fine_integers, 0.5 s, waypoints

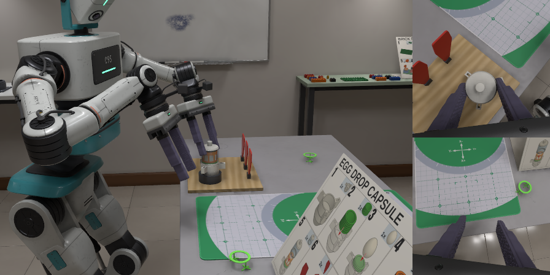R 439 -225 167, 42 -1 -91, -3 -100 0, 60. L 435 92 121, 32 -16 -93, -46 -89 0, 58. Base. Camera 715 -1294 589, -20 94 -29, 98 20 -1
43944,-22474,16663,30641,-466,6780,5975,43485,9185,12075,29265,-7086,5431,5757,0,0,0

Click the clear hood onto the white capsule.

43939,-22456,16659,30643,-463,6783,5975,43495,9166,11365,29280,-7091,5384,4776,23,19,6
